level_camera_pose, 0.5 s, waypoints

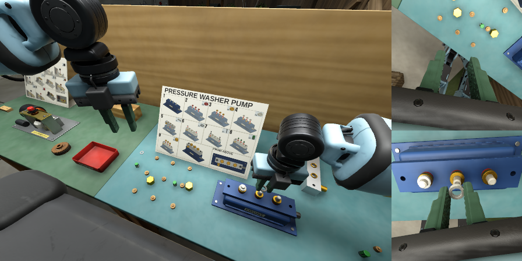R 198 409 200, -1 100 0, 99 1 -17, 19. L -174 232 266, 0 100 -1, 100 0 10, 32. Base. Camera 546, 0 68 73, 100 0 0
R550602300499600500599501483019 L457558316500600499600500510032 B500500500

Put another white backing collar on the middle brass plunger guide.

R549604300500600501599500483009 L456558316
